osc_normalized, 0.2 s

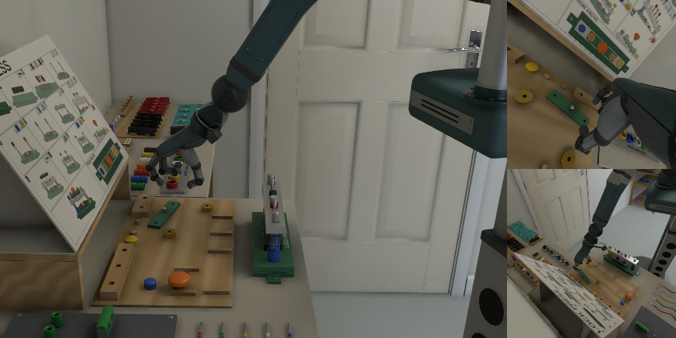R 365 586 61, 0 0 -100, 48 88 0, 34, tips 16 14 111, 15 81 114, 7 43 74. Base. Camera -768 759 558, 89 -27 -37, -28 -96 3

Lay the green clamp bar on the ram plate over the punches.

[-0.015, 0.025, 0.018, -0.001, 0.000, 0.011, 0.61, 0.003, 0.046, -0.005, 0.003, -0.044, -0.010, 0.000, 0.000, 0.000, 0.000, 0.000, 0.000]
